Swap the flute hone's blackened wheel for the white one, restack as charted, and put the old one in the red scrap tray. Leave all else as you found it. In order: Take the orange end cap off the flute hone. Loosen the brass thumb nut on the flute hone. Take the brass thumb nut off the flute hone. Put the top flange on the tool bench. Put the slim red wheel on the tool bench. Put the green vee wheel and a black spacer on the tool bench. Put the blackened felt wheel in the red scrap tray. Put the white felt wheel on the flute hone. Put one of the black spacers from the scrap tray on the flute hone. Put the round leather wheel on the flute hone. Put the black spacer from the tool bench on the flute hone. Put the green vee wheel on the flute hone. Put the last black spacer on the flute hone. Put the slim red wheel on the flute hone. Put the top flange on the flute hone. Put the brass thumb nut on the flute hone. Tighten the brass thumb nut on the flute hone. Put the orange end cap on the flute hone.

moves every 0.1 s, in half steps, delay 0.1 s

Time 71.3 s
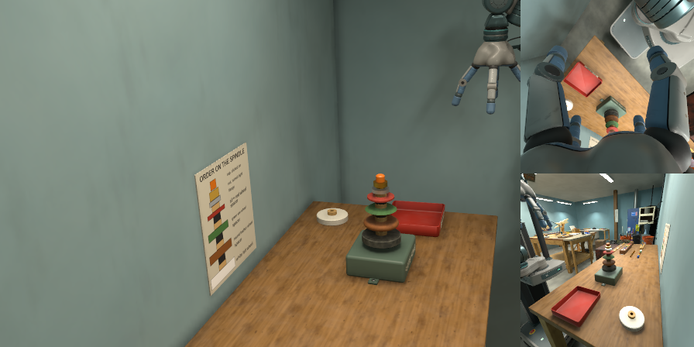C519 R649592621500600500459500409160t500407658i593500658m500593658r407500658e707565603

hold
R500494500
R500480500e498482500
R500464500e500464500
R500454500e500454500
R500452500e498456500
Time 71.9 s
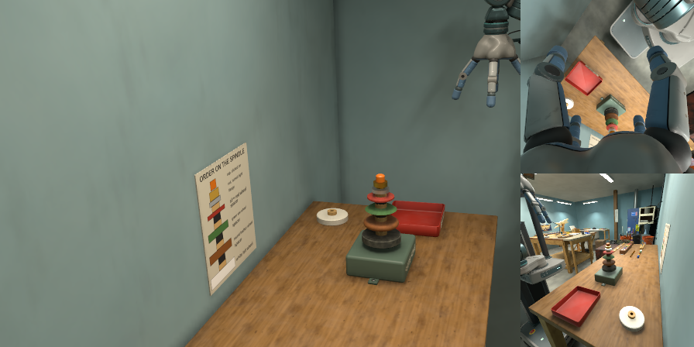C519 R649586621500600500459500409160t500407658i593500658m500593658r407500658e707561603

R500458500e500458500
R500472500e506462499
R500488500
hold
hold
